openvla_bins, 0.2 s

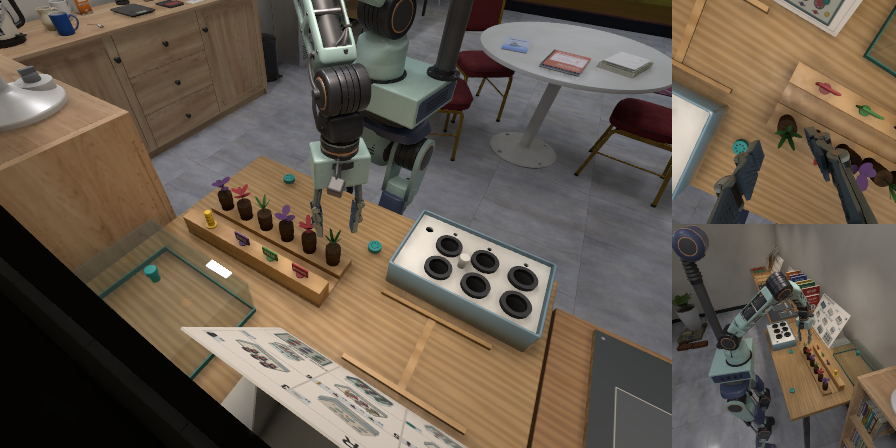R 1 1 684, -3 69 72, -98 12 -15, 59. Camera 644, 3 -69 -73

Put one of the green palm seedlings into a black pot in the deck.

124 128 128 128 127 126 108
